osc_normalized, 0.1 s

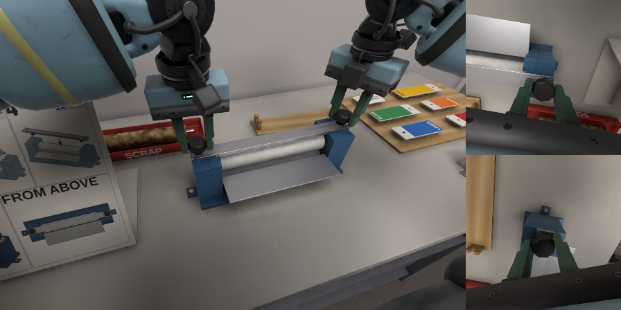R 501 -347 136, 0 0 -100, -91 -42 0, 32. L 501 -44 136, 1 0 -100, 8 100 0, 32. Base. Head -16 45. Camera 206 -23 394, 68 -20 -70, -28 -96 0

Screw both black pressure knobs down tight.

[0.000, 0.000, 0.000, 0.003, -0.001, 0.158, 0.21, -0.003, 0.000, 0.000, 0.007, -0.001, 0.165, 0.21, 0.000, 0.000, 0.000, 0.000, 0.000]
